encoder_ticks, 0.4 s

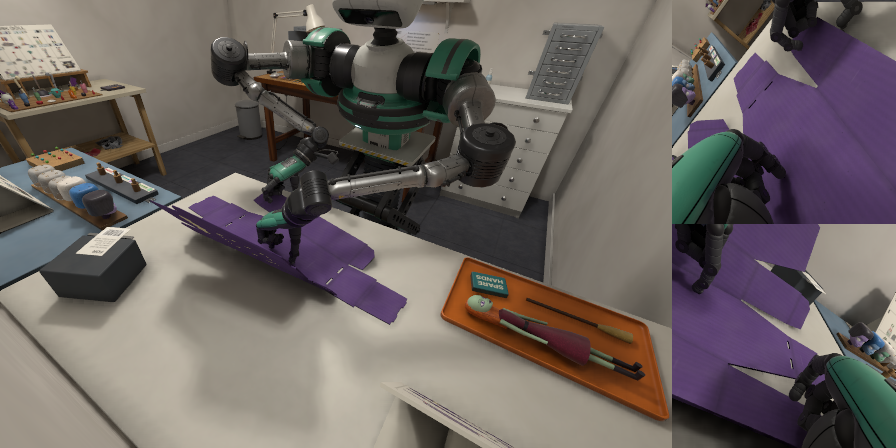R joints 108 30 -131 136 26 -97 136, 399 -110 790, 25 -8 -97, 92 -28 26, 34, tips 15 13 109, 15 81 111, 6 44 74, -10 40 66, -22 39 60. L joints 83 36 -85 80 106 -56 -63, 554 52 798, 12 -1 -99, 8 100 0, 38, tips 14 -11 125, 14 -84 126, 6 -44 73, -10 -40 64, -21 -39 58. Torso joints 197. Base. Camera 917 463 1272, -66 -47 -59, -59 80 3
3272,2392,556,3601,2348,948,3592,34,15,13,109,15,81,111,6,44,74,-10,40,66,-22,39,60,2998,2453,1081,2962,3256,1411,1333,38,14,-11,125,14,-84,126,6,-44,73,-10,-40,64,-21,-39,58,197,0,0,2048

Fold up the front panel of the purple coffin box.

3258,2326,607,3524,2402,958,3573,34,15,13,109,15,81,110,6,44,74,-10,40,66,-21,39,59,2983,2446,1075,2940,3256,1414,1317,52,15,-1,125,15,-92,126,6,-44,73,-10,-40,64,-21,-39,58,196,0,0,2048
